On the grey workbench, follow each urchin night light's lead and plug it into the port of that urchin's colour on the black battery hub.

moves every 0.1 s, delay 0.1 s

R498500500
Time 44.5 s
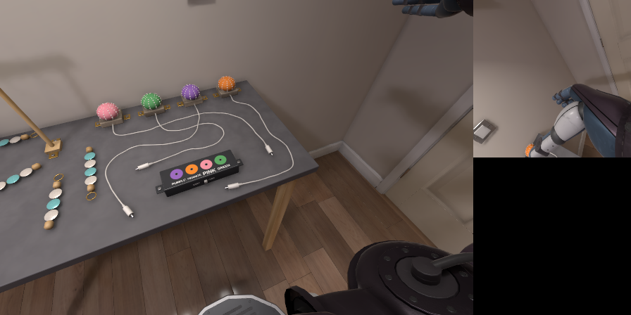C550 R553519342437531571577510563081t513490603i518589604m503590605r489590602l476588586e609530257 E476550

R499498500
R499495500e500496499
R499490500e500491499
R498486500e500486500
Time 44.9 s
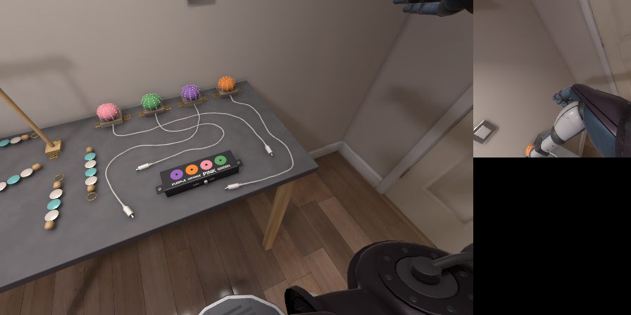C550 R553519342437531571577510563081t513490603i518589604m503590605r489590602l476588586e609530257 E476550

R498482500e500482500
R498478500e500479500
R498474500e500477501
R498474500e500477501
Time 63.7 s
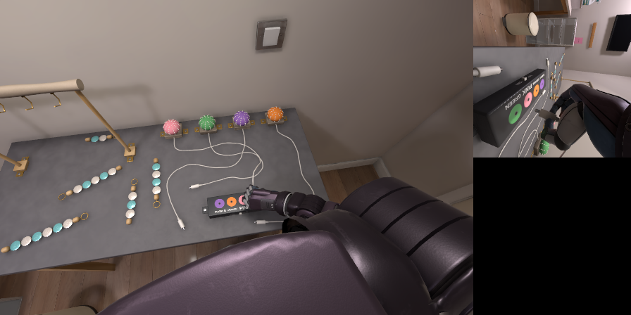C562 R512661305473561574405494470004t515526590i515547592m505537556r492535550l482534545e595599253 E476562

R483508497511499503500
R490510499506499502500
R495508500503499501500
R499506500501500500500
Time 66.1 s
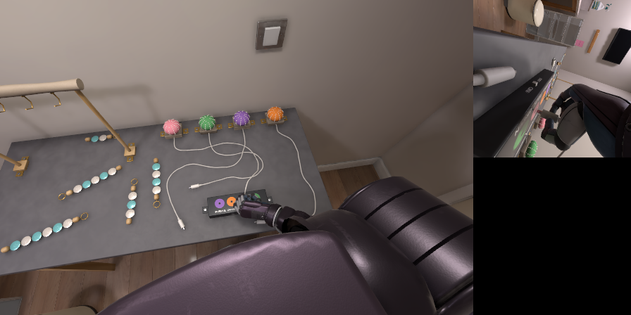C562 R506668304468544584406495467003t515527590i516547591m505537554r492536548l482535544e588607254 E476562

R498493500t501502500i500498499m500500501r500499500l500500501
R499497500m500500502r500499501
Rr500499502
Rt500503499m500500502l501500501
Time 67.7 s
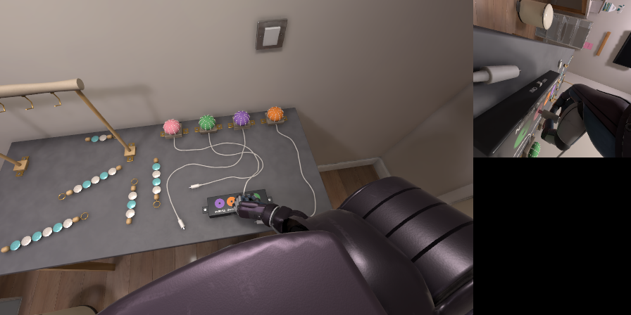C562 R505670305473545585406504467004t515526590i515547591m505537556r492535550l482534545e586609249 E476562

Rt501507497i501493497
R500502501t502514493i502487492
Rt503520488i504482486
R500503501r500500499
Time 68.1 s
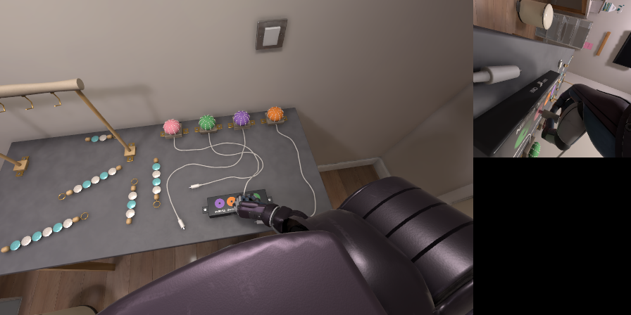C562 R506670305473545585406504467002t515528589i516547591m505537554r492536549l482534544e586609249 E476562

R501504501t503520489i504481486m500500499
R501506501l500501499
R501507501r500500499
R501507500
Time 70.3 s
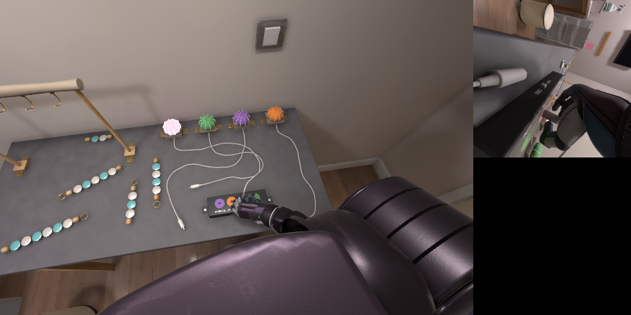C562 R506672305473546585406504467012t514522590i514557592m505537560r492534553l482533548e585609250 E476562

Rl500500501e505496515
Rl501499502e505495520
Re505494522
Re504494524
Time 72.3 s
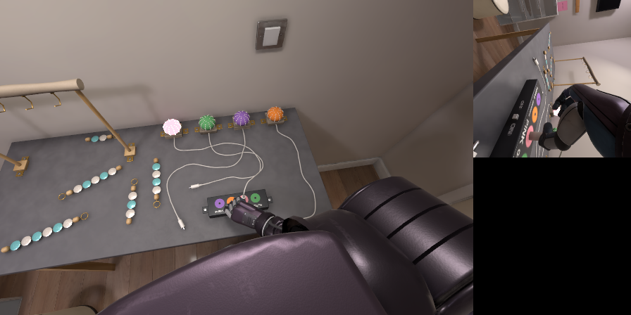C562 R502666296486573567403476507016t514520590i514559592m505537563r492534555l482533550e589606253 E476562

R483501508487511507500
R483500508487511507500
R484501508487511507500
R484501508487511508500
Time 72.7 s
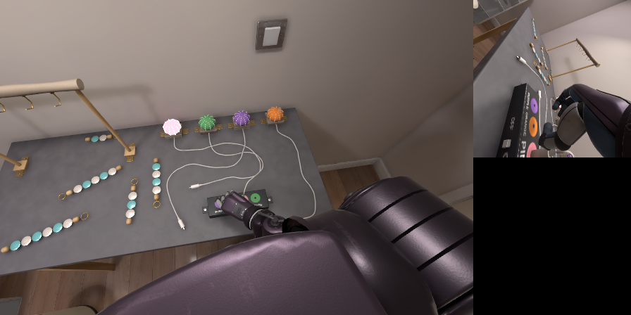C562 R495666299488584554409469528016t514520590i514559592m505537563r492534555l482533550e583611255 E476562

R484501508487511508500
R484501508486512507500
R485501508486512507500
R485501508487511507500
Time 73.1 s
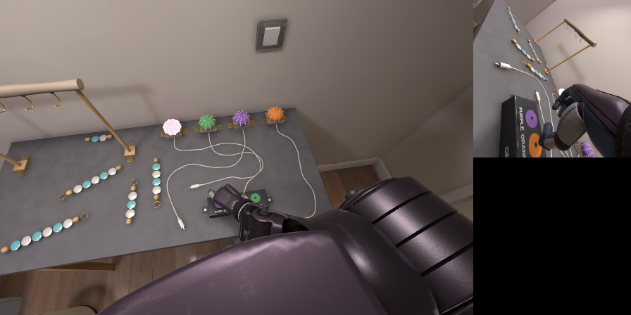C562 R489667302486591538420467550016t514520590i514559592m505537563r492534555l482533550e577615257 E476562

R485501509487511508500
R484502508487511508500
R484502508487511507500
R485502508487512507500e484507506
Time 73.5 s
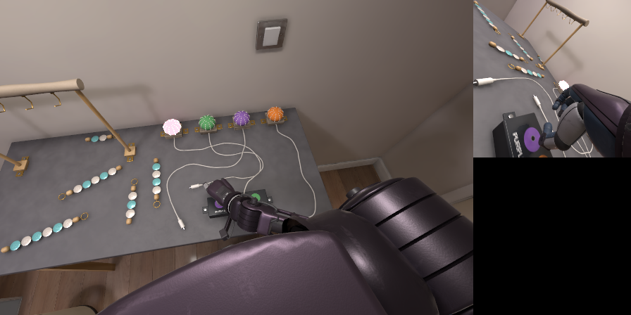C562 R482668305481595523433470568016t514520590i514559592m505537563r492534555l482533550e570619258 E476562

R485501509487512507500
R485502508487511507500
R485502508487511508500
R485502508487511508500
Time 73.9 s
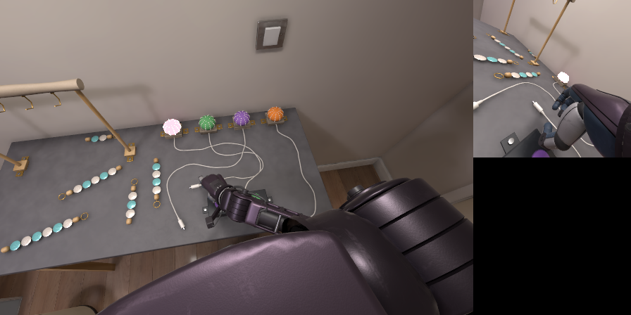C562 R476669308473596508449479583016t514520590i514559592m505537563r492534555l482533550e563622260 E476562

R485502508487511507500
R486504508487512507500
R487506508488511507500
R489509506490509506500
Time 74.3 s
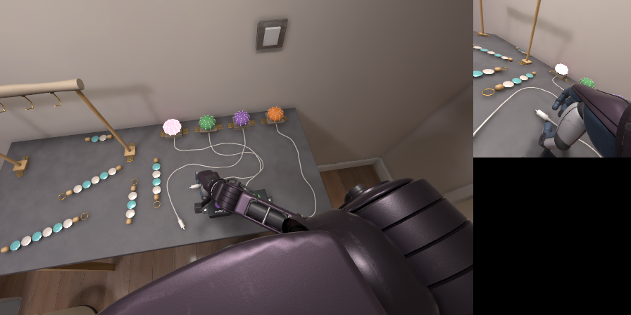C562 R470670311462592495466492594016t514520590i514559592m505537563r492534555l482533550e556624261 E476562

R491511506492507505500
R495512505495504503500
R498510503498502501500
R499507502499501500500
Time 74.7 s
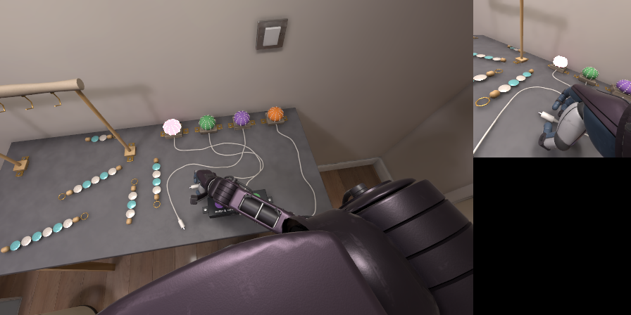C562 R467675313456589489474500597016t514520590i514559592m505537563r492534555l482533550e550625262 E476562

hold
R499501500
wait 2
R498505503
R497510507
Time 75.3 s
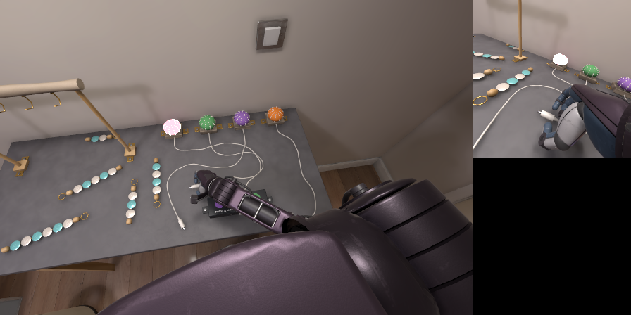C562 R467676313456589488475500597016t514520590i514559592m505537563r492534555l482533550e550625262 E476562

R496512509
R496512508
R498511505
R499510501
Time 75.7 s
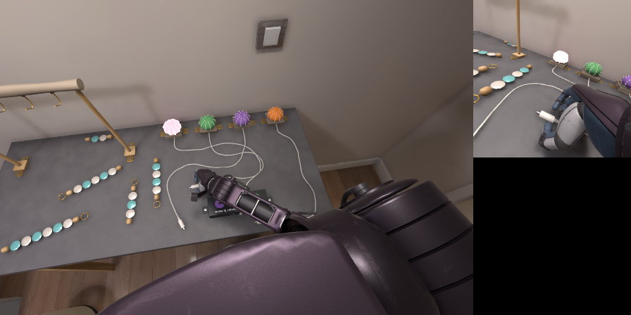C562 R466681317456589488475500597016t514520590i514559592m505537563r492534555l482533550e547625264 E476562

R500507500
R499505500
R499503500
hold
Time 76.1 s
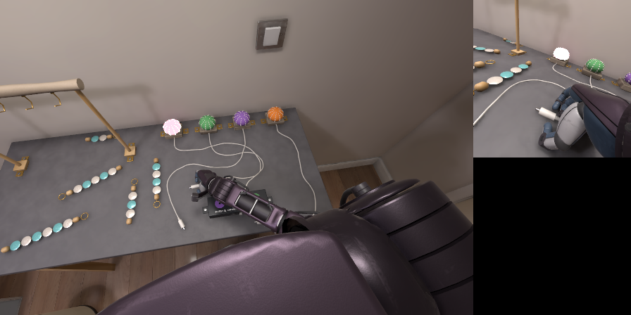C562 R466684317456589488475500597016t514520590i514559592m505537563r492534555l482533550e545625265 E476562

hold
Rt500505500i500495500m501500499
hold
Ri500495500
R499500499i501495500
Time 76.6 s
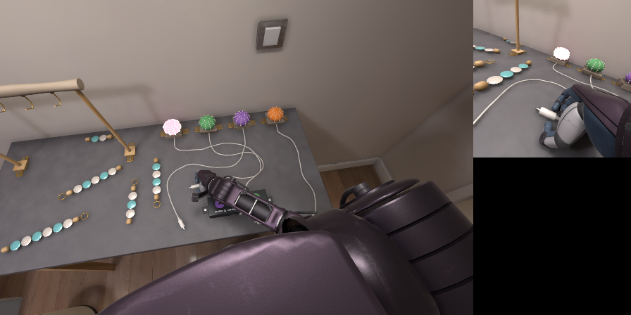C562 R466684317456589488475500597011t514523590i514556592m505537562r492534555l482533550e545625265 E476562

Rt500501500i501495500
Rt500502500i501495500
Rt500503500i500495500
Rt500503500i500495500
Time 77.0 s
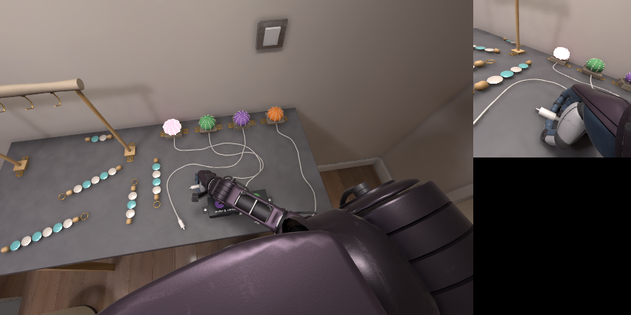C562 R466684317456589488475500597006t514525590i515550592m506537562r492534555l482533550e545625265 E476562

Rt500499500i500499500
Rt500501499i500498498
Rt500504497i501496496m500500497r500500498l500500498
Rt500507497i501494496
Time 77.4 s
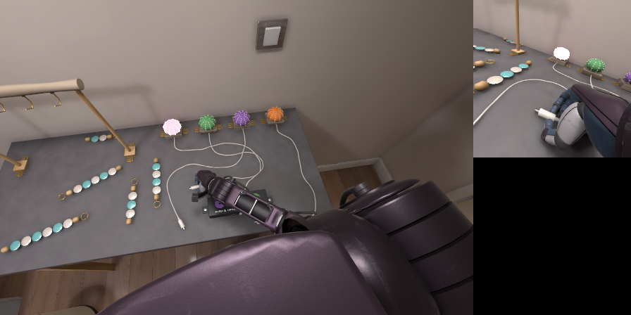C562 R466684317456589488475500597005t514525591i515548592m506537562r492534555l482533550e545625265 E476562

Rt501506498r500500497
Ri501495499m500500497l501500498
Rt501503500i501497500r500500498
Rt500502500i500498500m500500497r500500498l500500498
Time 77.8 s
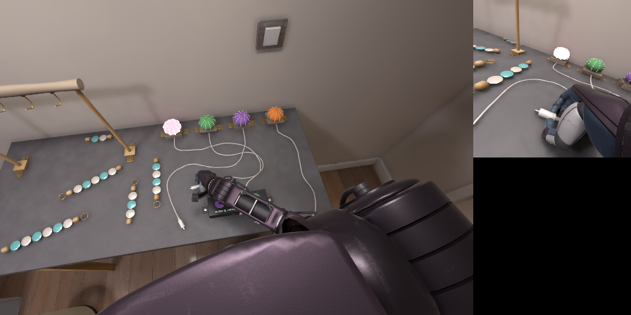C562 R466684317456589488475500597003t514527590i516547591m506537559r492534552l482533548e545625265 E476562

hold
Ri500497498r500501499l500501499
R499496500
R499492500501500499500
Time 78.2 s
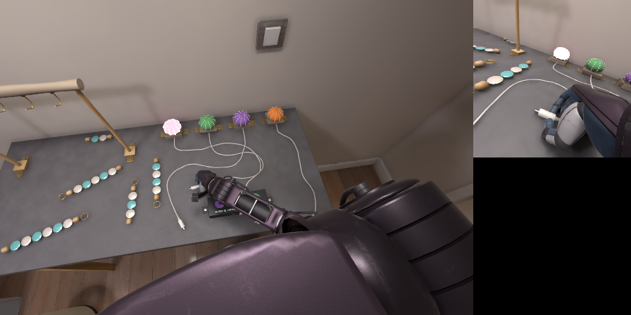C562 R466684317456589488475500597003t514527590i515547592m506537556r492534551l482533546e545625265 E476562

R499486499504497498500
R500481498507494497500
R501478498511490496500
R502479498513488496500
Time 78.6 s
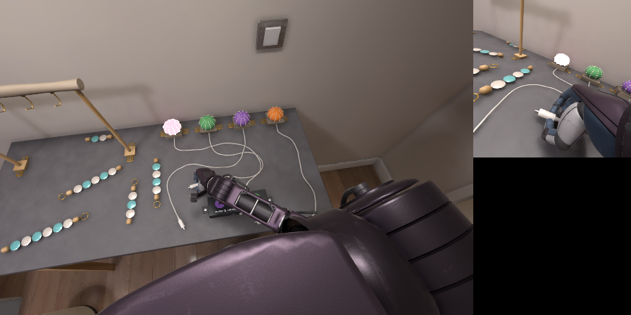C562 R466679317459591491471496595003t514526591i515547592m506537556r492534550l482534546e547625265 E476562

R506480497514487495500e520495508
R509481496514487495500e523494508
R511483496514488495500r499501499e523493506
R512485495514487495500
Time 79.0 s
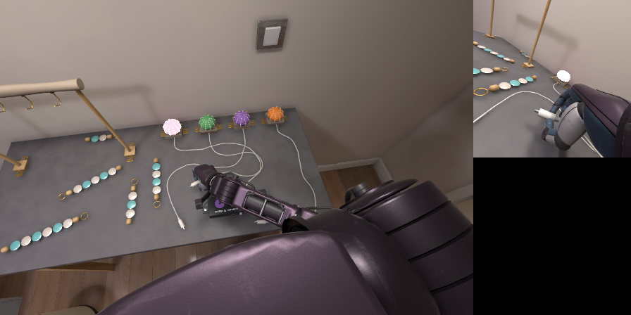C562 R469670316466594503453480586003t514526591i515547592m506537556r492534550l482534546e555623267 E476562

R513485495515487494500
R514485495514487495500
R514485495514487495500
R513485495514488495500t501503498
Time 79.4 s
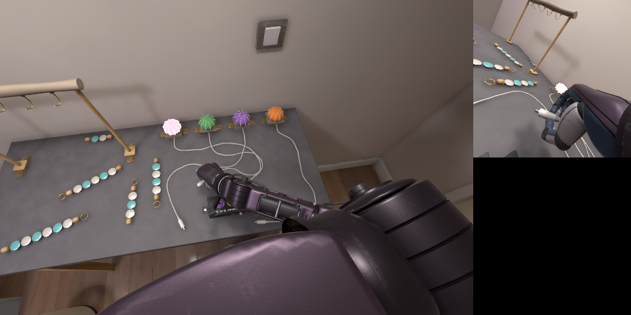C562 R475663315471594518436467570003t514526591i515547592m506537556r491535550l482534545e565619269 E476562

R513485495514488495500
R514485495514487495500
R515487495514487494500
R515488495514487494500
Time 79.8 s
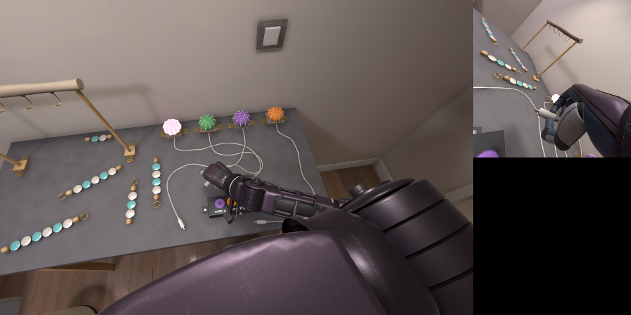C562 R481657313473591532422460549003t515526590i515547591m506537556r491535550l482534545e575614272 E476562

R517491494514487495500
R519495494514487495500
R520498494515487495500
R520500494515488495500
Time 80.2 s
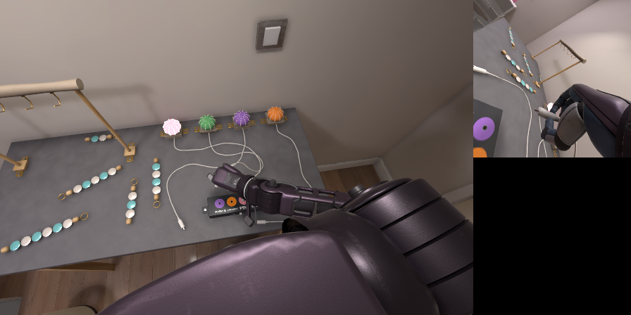C562 R489652311473585545412459524003t515526590i515547591m506537556r491535550l482534545e584607273 E476562

R520501494514488495500
R520501494514487494500
R521501495514487494500
R521501495514488495500
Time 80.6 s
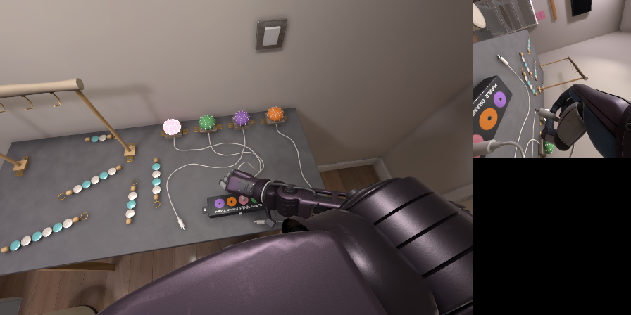C562 R497652309469576557407463499003t515527590i515547591m506537556r491535550l482534545e592601269 E476562

R520501495514488495500
R520502494515488495500t500504499i501496498l500500499
R520504495515487494500t500503500i501497499
R520507495514487494500t500503499
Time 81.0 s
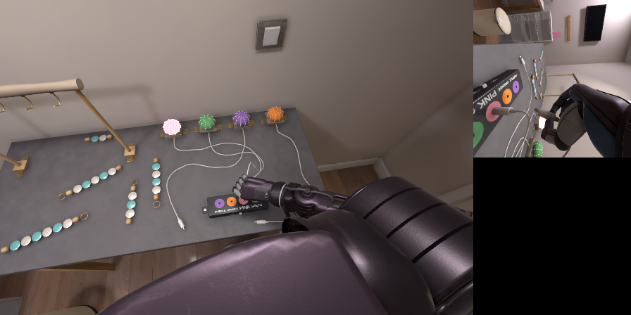C562 R506652308463565566407473474003t515527590i515547591m506537556r491535550l482534545e596598259 E476562

R516512496514488495500
R512517497514489495500
R507520498512490495500i500497498
R504521500509492496500
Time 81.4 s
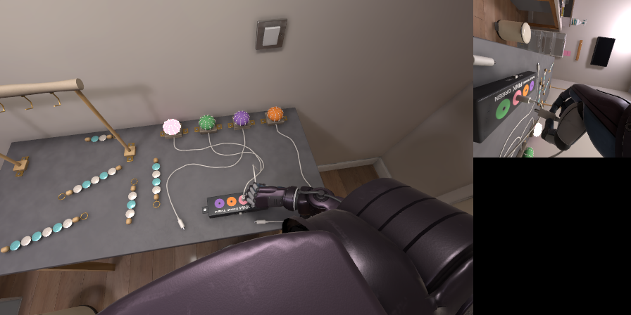C562 R514657306455554571412488453003t515527590i516547592m506537556r491535549l482534545e594600247 E476562

R501517501506495498500t500502499l500500501
R500512500503497499500
R499507500501499499500
hold
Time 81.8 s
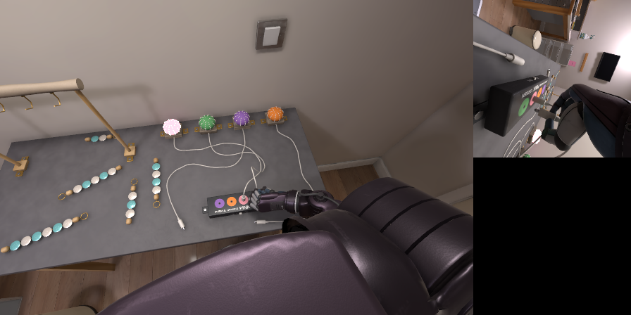C562 R515663306450548572417496445003t515526590i516547591m506537556r491535550l482534545e589605245 E476562

hold
hold
R500506501502500501500
R500511500504500502500
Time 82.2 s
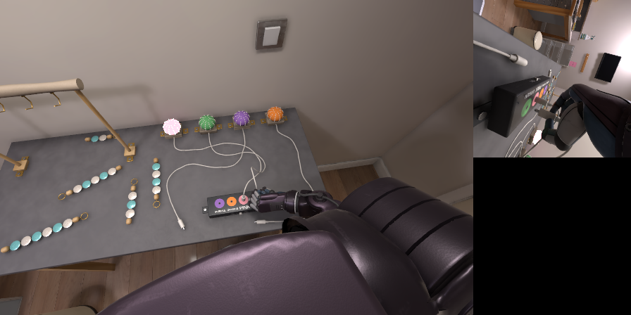C562 R515664306450548572417496445003t515526590i516547591m506537556r491535550l482534545e589605245 E476562

R499510500
R498507500
R499506500
R499505500500500500500
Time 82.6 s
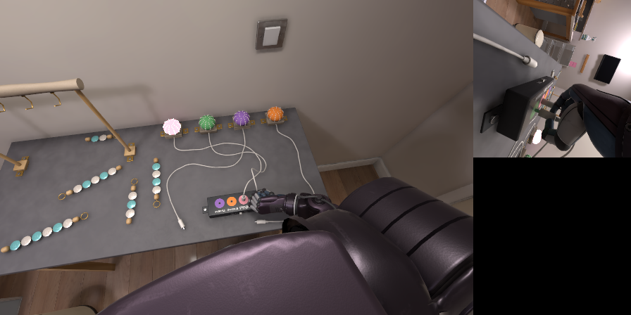C562 R515668306449544574417497445003t514526590i515547591m506537556r491535550l482534545e585608243 E476562

hold
hold
R499501501
Rt501504499i501496498l501500499
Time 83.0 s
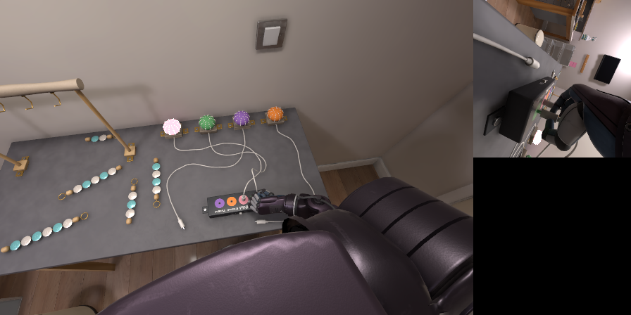C562 R515669306449544574417496445003t514527590i515547591m506537556r491535550l482534545e584609243 E476562

Rt501506498i501494497
Rt502511495i502489494
R500502501t503518491i504484489m500500499r500500499l500501499
R500503501t503520489i504482487m500500498r500501498
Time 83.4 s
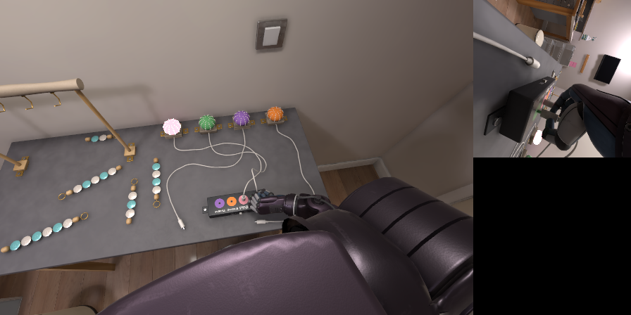C562 R515669306449544574417496445002t514527590i516547591m506537556r491535549l482534545e584609243 E476562

R500504501t503520488i504481486l500501499
R500505501m500501498
R500506501t504519489l500500499
R500506501r500500499
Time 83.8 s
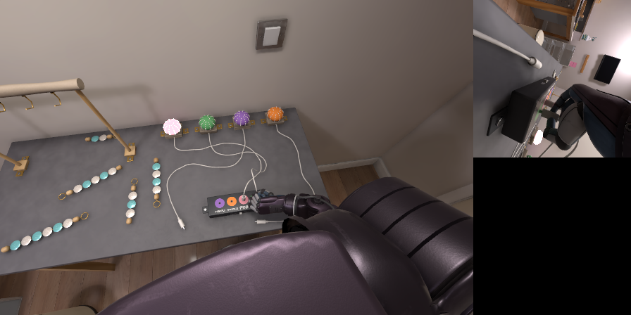C562 R515670306449544574417496445001t513529589i516547591m506538553r491536548l482535544e584609243 E476562

R501506501
R501506501
R501507501
hold
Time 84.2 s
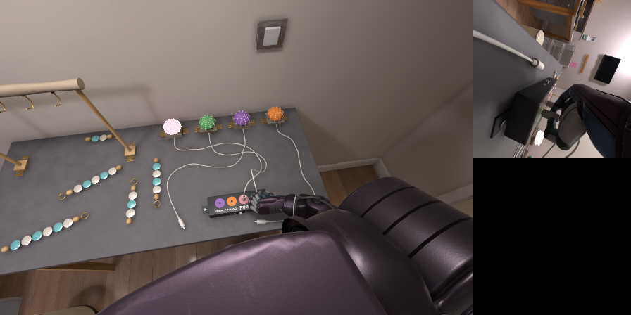C562 R515671306449544574417496445001t513529589i516547591m506538553r491536547l481535543e583610244 E476562

hold
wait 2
R500502500t503510495i502489494
Rt500499500i500499500
R499501500t500498500i500502500
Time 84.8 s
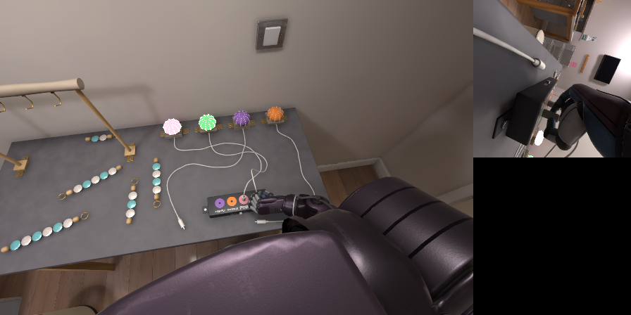C562 R515671306449544574417496445001t513529589i516547591m506538553r491536547l481535543e583610244 E476562

R499500500t500496500i499504500
Rt501493500i499508499m500499502r500500501l500500501
Ri498508500m500499505r500497503l501498502
Rt501498501i499505500m500498506r500498505l501499504
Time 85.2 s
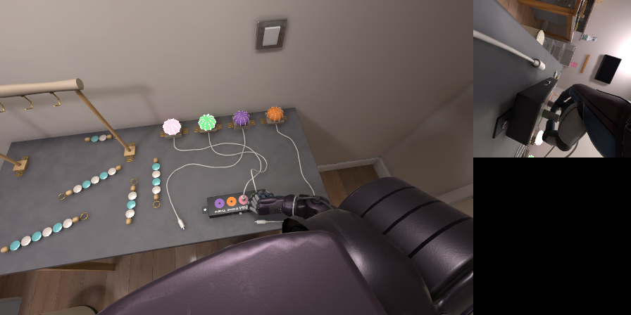C562 R515671306449545574417496445008t513524590i515552591m506538553r491536547l481535543e583610243 E476562

Rm500499506r500499503l500499503
Rm500500504r500500502l500500502
Rt501501500m500501503r500500502l500500501
Rl501500501
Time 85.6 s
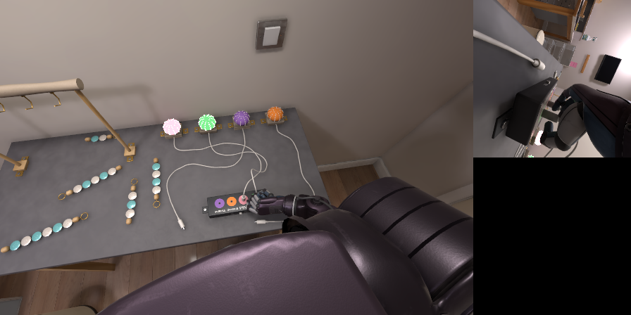C562 R515671306449544574417497445012t514522590i514557591m506536560r492534551l482533547e583610243 E476562

Rr500500502l500500501
Rr500500502l500500501
Rm499500501l500500501
Rr500500502l500500501
Rl500500501
R499500499t500497500i500503500
R501500496l501500501
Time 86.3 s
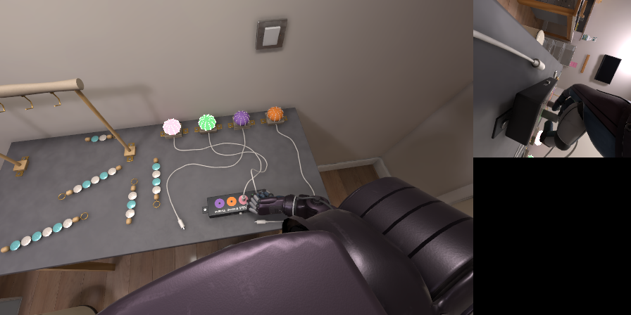C562 R515671306449544574417496445011t514523590i514557591m505537562r492534555l482533549e583610243 E476562

R503499494
R504499493
R503499494499502501500
R503499494496505502500
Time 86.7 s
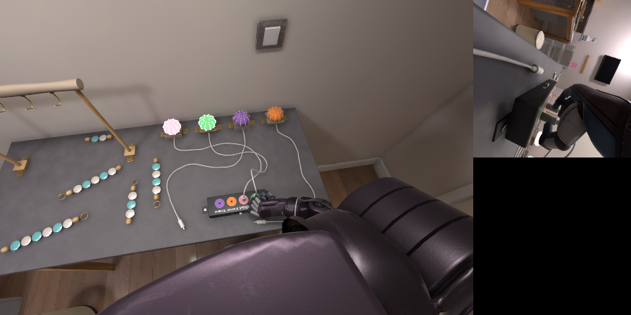C562 R517671304449544574417496445016t514520590i514560591m505537563r492534556l482533550e584609241 E476562

R503498493492508504500t498489501i498511501
R503498493489510506500t498484508i498519511
R503497493487512506500t499481512i499517512
R502496494487512506500i500509509e497497485
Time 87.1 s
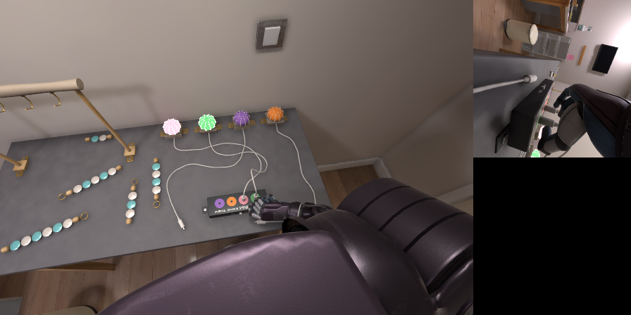C562 R518671301454550574412486455029t513512593i513569595m505537563r492534556l482533550e584608237 E476562

R502496494487512507500t500493505i501504503e497497485
R502496495488513507500t500498502i500502501
R502495496488513506500t500499501
R502494496487512506500
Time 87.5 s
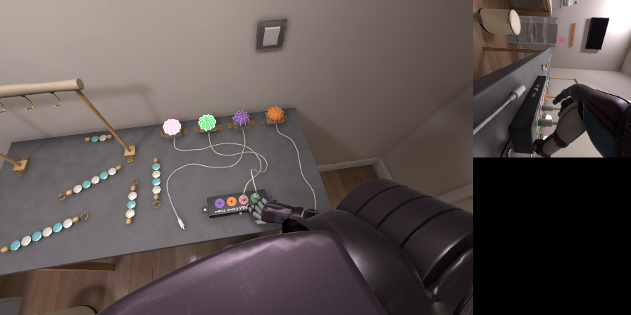C562 R520669298463559571408471476047t513499603i513581604m505537563r492534556l482533550e583606231 E476562

R501493496487512506500
R501493496488512506500
R500493495488512507500
R500494495488512507500
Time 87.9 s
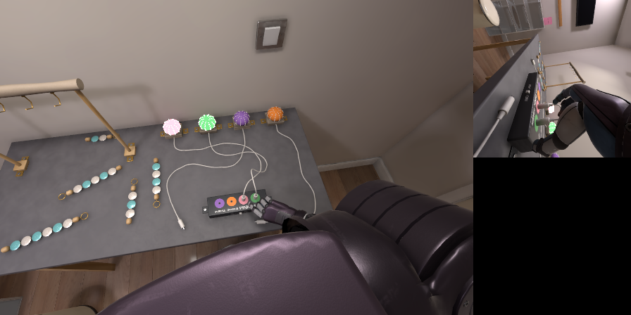C562 R521667296469569565408460499048t513498604i513581604m505537563r492534556l482533550e584603226 E476562

R500495495487512506500
R500496494487512506500
R500497493488512506500
R499499493488513507500
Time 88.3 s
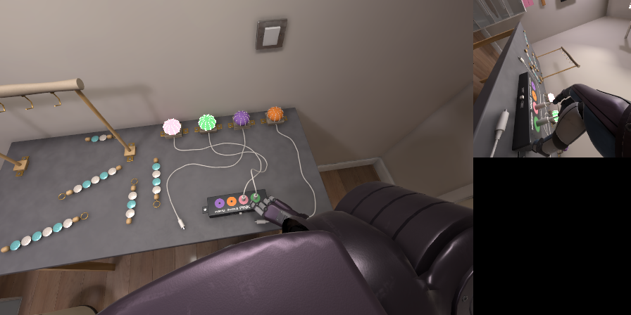C562 R522665294473578556414454523048t513498604i513581604m505537563r492534556l482533550e585600223 E476562

R499500493487512506500
R499500494487512506500
R500501494488512506500
R499501493488512506500
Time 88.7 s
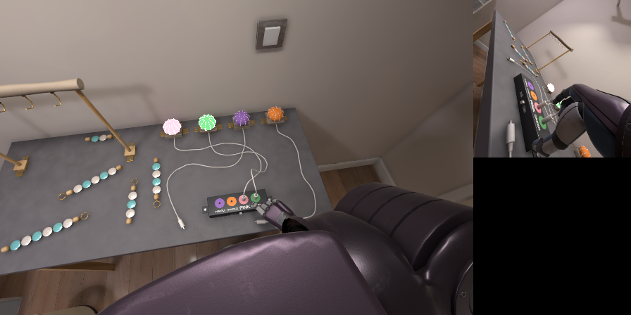C562 R523665290474585545425453547048t513498604i513581604m505537563r492534556l482533550e584599219 E476562

R499501493487512506500
R499501494487513507500
R500501494488513507500
R500502493488512506500
